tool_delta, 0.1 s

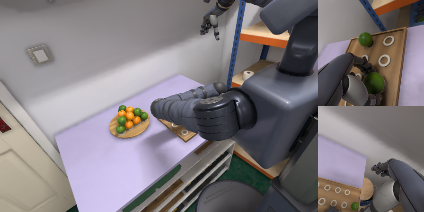R 219 253 844, 0 100 0, -38 0 92, 96, tips 15 -12 123, 21 106 124, 4 106 125, -13 107 122, -28 104 102. L 280 664 792, 0 100 0, -22 0 -98, 45, tips 15 -16 125, 24 -76 126, 6 -77 126, -10 -40 66, -21 -39 59. Base. Camera 706, -7 62 78, 99 11 0

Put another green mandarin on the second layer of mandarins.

R500500500 L500500494500500500483t501484497i499506499m500506498r500500497l500500497 B500500500
